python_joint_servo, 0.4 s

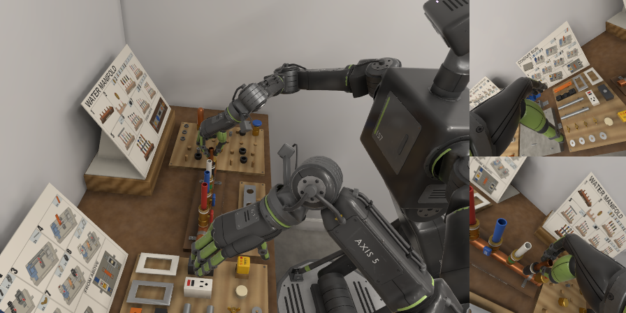R joints 62 40 -63 108 37 -88 61, 538 -169 967, 1 -3 -100, 100 -8 2, 7, tips 15 34 124, 23 56 125, 6 57 125, -10 43 56, -22 42 51. L joints 74 59 -50 107 64 -90 39, 519 299 1113, 0 0 -100, -100 0 0, 96, tips 15 12 123, 21 -106 124, 4 -106 125, -13 -107 122, -28 -104 102. Torso joints 449. Base. Camera 584 650 1635, -11 -76 -64, -99 8 8
right.servo_j([1.088, 0.698, -1.096, 1.879, 0.654, -1.529, 1.064])
right.gripper.move(0.007)
right.move_thumb(0.015, 0.034, 0.124)
right.move_index(0.023, 0.056, 0.125)
right.move_middle(0.006, 0.057, 0.125)
right.move_ring(-0.010, 0.043, 0.056)
right.move_little(-0.022, 0.042, 0.051)
left.servo_j([1.297, 1.024, -0.866, 1.863, 1.123, -1.571, 0.675])
left.gripper.move(0.096)
left.move_thumb(0.015, 0.012, 0.123)
left.move_index(0.021, -0.106, 0.124)
left.move_middle(0.004, -0.106, 0.125)
left.move_ring(-0.013, -0.107, 0.122)
left.move_little(-0.028, -0.104, 0.102)
torso.move(0.449)
base.move(0.000, 0.000, 0.000)

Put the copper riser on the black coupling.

right.servo_j([1.085, 0.697, -1.098, 1.877, 0.650, -1.526, 1.065])
right.gripper.move(0.015)
right.move_thumb(0.015, 0.029, 0.125)
right.move_index(0.024, 0.060, 0.125)
right.move_middle(0.006, 0.062, 0.125)
right.move_little(-0.021, 0.041, 0.051)
